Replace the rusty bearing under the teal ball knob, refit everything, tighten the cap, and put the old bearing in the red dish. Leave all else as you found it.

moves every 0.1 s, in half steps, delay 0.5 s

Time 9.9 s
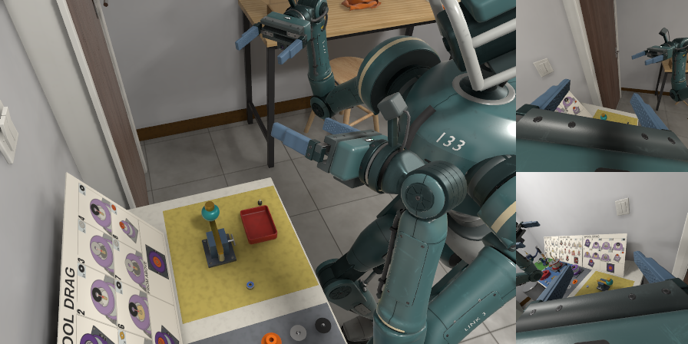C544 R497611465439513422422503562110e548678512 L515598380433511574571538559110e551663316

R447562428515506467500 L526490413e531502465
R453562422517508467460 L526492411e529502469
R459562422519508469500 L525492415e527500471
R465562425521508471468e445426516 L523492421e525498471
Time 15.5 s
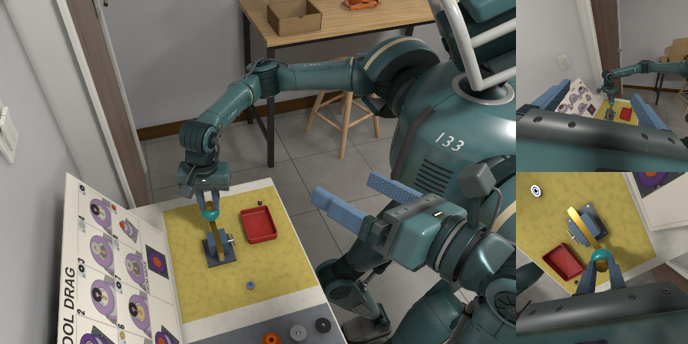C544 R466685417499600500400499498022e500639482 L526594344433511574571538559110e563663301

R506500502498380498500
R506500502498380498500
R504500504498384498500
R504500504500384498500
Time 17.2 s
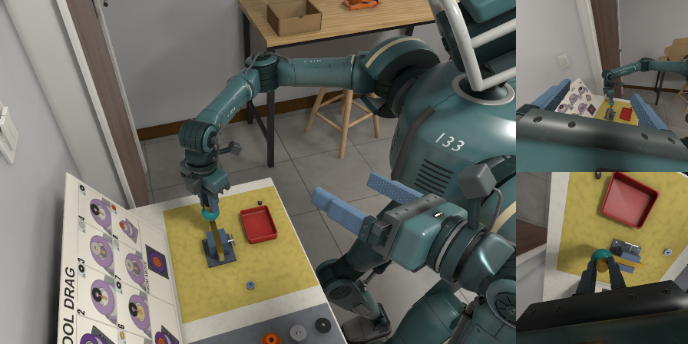C544 R466685417500600500574500433025e500635483 L526594344433511574571538559110e563663301

R500500500502614500500
R500500498502616500500
R500500500502618500500
R500500500502616500500
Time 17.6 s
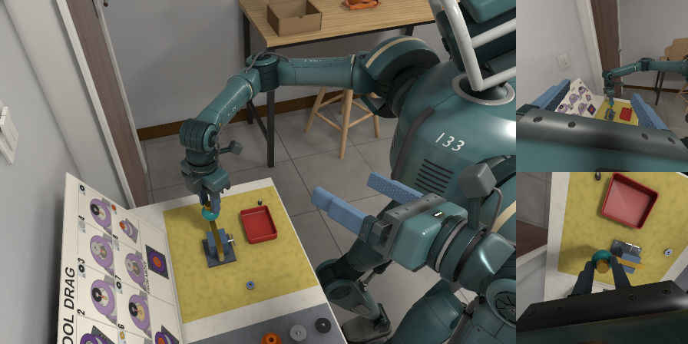C544 R466685417500600500570500429031e500636484 L526594344433511574571538559110e563663301

R500500500502616500500
R500500498502614500500
R500500498502616500500
R500502500502616500500
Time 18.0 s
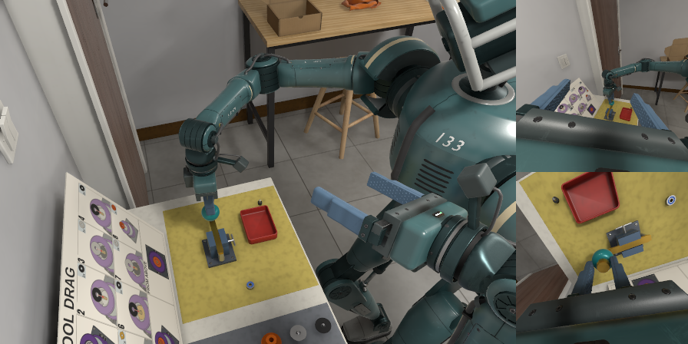C544 R466685417500600500502500400031e500637483 L526594344433511574571538559110e563663301

R500500500502616500500
R500500500502616502500
R500500500502616502500
R502502500502616500500
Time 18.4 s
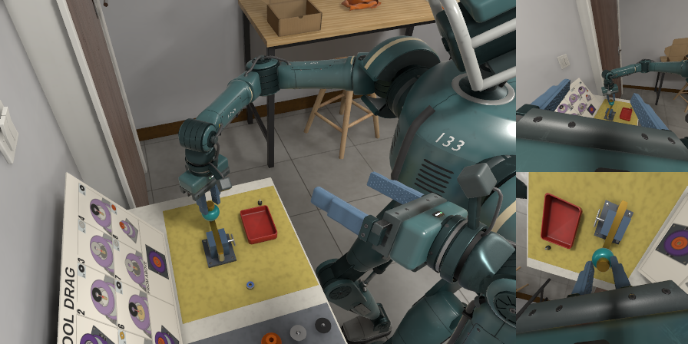C544 R466685417500600500428500431031e500638483 L526594344433511574571538559110e563663301

R500500498502618500500
R500500498502618500500
R500500500502618500500
R500500500502616500500
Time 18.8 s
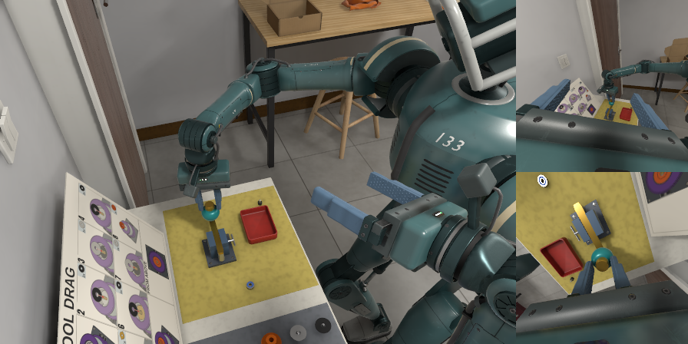C544 R466685417500600500400500507031e501640482 L526594344433511574571538559110e563663301

R500500500502616500500
R500500500502616500500
R500500500502616500500
R500500500502616500500
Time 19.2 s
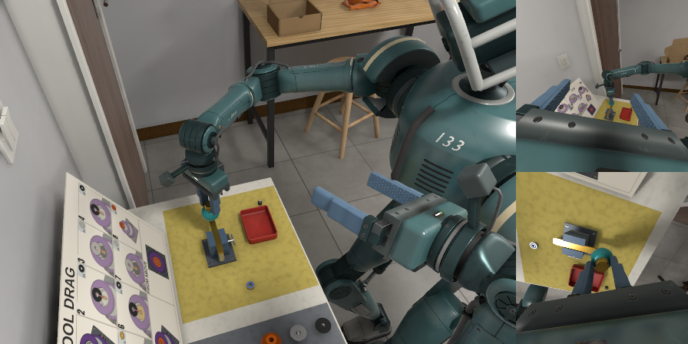C544 R466685417500600500438500578031e501642482 L526594344433511574571538559110e563663301

R500500500502618500500
R500500500502616500500
R500500500502614500500
R500500498502608500500
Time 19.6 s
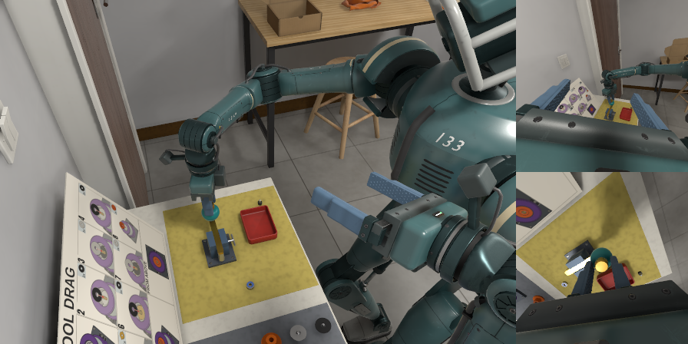C544 R466685417500600500516500599031e501644482 L526594344433511574571538559110e563663301

R500500498502590500500
R500502500502562500500
R500500502500530500500
hold
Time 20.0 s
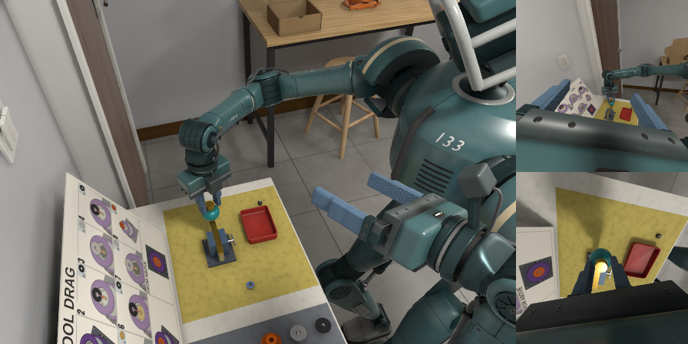C544 R466685417500600500583500555031e502646481 L526594344433511574571538559110e563663301

R500500500
hold
hold
R500500500500500500469
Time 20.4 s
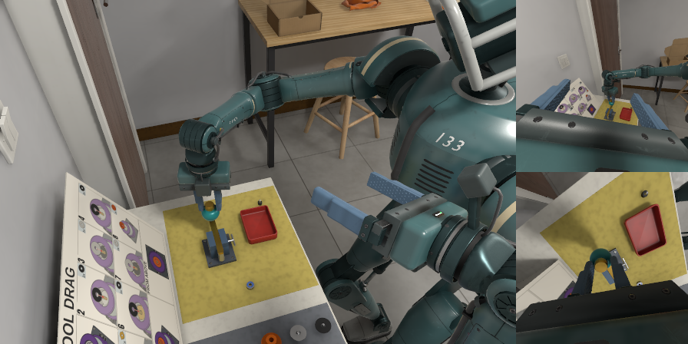C544 R466685417500600500600500494031e502648480 L526594344433511574571538559110e563663301

hold
hold
hold
R502500500500494500500
R502500500500458500500 L500500500
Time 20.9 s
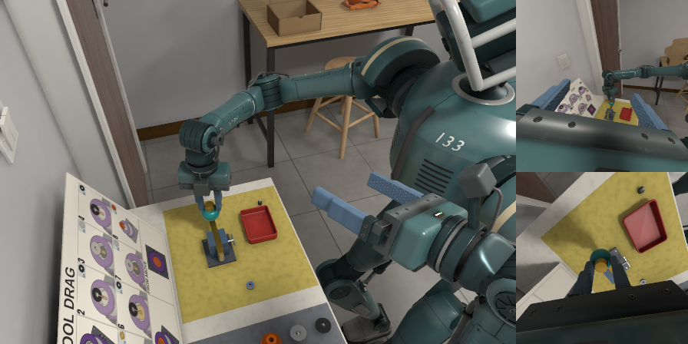C544 R466685417500600500600500490031e502648480 L526594344433511574571538559110e563663301

R502500502500414500500
R502500502500390500500
R502500502500384500500
R502500502500382500500
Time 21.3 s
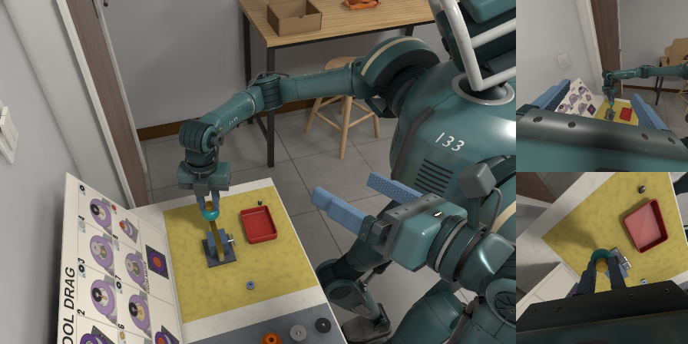C544 R466685417500600500600500490022e502648480 L526594344433511574571538559110e563663301

R500500502500382500500
R500500502500382500500
R500500502500382500500
R500500502500382500500
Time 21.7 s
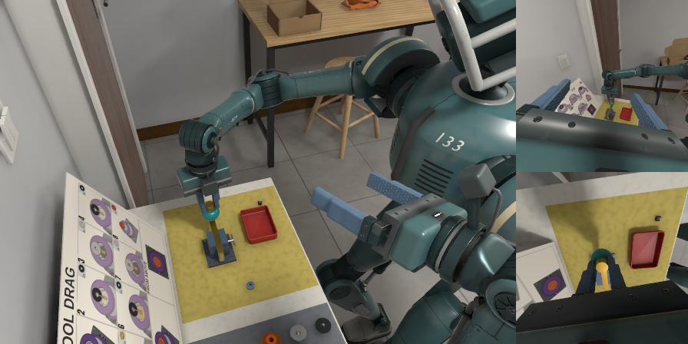C544 R466685417500600500588500547022e502646481 L526594344433511574571538559110e563663301

R498500502500382500500
R498500502500382500500
R498500502498382500500
R498500500498384500500
